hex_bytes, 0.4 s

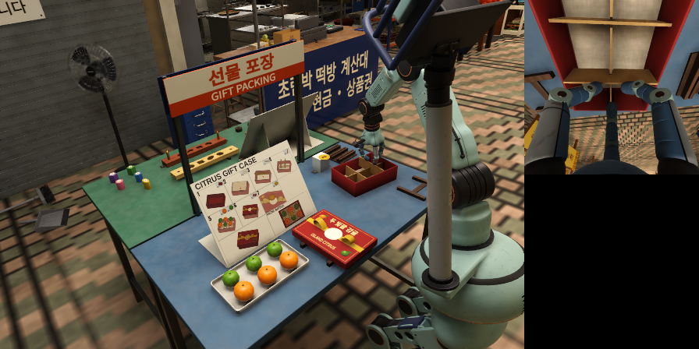R 400 788 1361, 12 99 8, 0 -8 100, 32, tips 0 -24 147, 21 12 146, -21 12 146. Base. Camera 877, -5 52 85, 100 9 0

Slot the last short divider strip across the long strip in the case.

8277EE9198067E9800C588008008007F37F4805800800800800800800
